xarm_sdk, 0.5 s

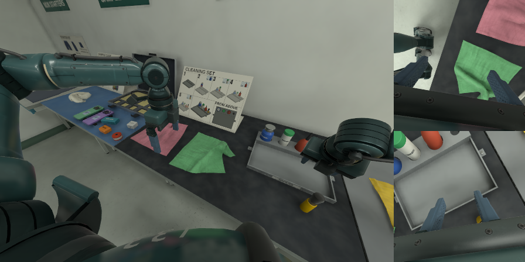R 474 -236 127, 43 -21 -88, -42 -91 1, 53. L 385 241 174, -1 1 -100, 100 0 -1, 110. Base. Camera 109 30 476, 72 27 -64, 35 -94 0
right.set_servo_cartesian([474.5, -236.1, 127.2, 179.3, -28.8, -24.7])
right.set_gripper_position(409)
left.set_servo_cartesian([385.0, 241.4, 173.5, -179.4, -0.8, 89.7])
left.set_gripper_position(850)
base.move(0.0, 0.0, 0.0)

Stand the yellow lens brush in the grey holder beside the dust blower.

right.set_servo_cartesian([377.6, -198.7, 127.3, 179.8, -32.5, -52.5])
left.set_servo_cartesian([385.0, 241.5, 173.3, -179.4, -0.7, 89.7])
base.move(-0.2, 0.0, 0.0)
